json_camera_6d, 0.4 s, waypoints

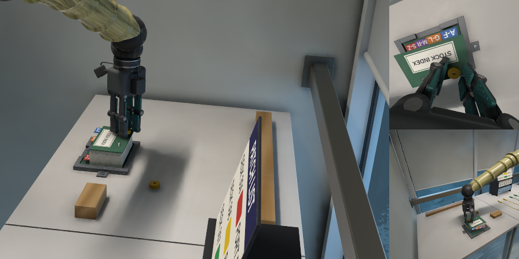R -169 -11 1582, -6 92 38, 64 -26 72, 31. Base. Camera 698, 6 -92 -39
{"arm": {"position": [-0.169, -0.011, 1.582], "rotation": [-0.767, -0.290, 0.573, 0.639, -0.257, 0.725], "gripper": 0.031}, "base": [0.000, 0.000, 0.000]}

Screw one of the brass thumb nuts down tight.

{"arm": {"position": [-0.168, -0.010, 1.582], "rotation": [-0.981, 0.017, -0.194, -0.185, -0.390, 0.902], "gripper": 0.031}, "base": [0.000, 0.000, 0.000]}
